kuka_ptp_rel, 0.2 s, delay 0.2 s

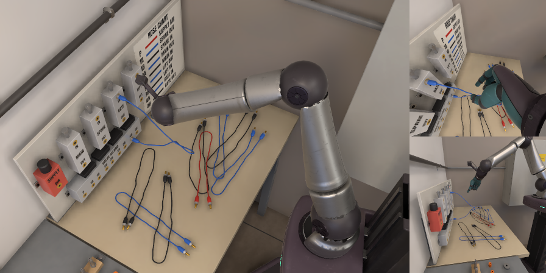R joints 36 32 31 93 113 -56 -29, 599 -235 311, 54 -8 -84, -34 -93 -13, 11, tips 15 28 124, 15 66 125, 7 43 74, -10 40 66, -21 39 60. Torso joints 791. Base. Camera 245 507 1280, 16 -57 -80, -96 -27 0

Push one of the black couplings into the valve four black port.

PTP_REL {A1 1.64, A2 0.98, A3 0.66, A4 -0.59, A5 1.51, A6 -2.64, A7 -9.14}
GRIP(11.6)
